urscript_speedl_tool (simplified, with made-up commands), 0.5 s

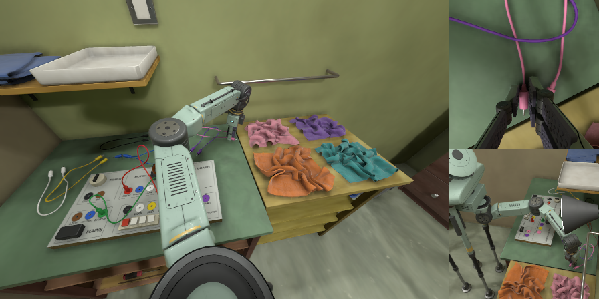R 29 490 621, -15 99 5, 32 0 95, 13. Base. Camera 513, 0 69 73, 100 0 0

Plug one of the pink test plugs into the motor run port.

speedl(in_tool([0.005, -0.003, -0.036, -0.01, 0.04, 0.03]), a=5)
rq_move(236)
set_base([0.000, 0.000, 0.000])
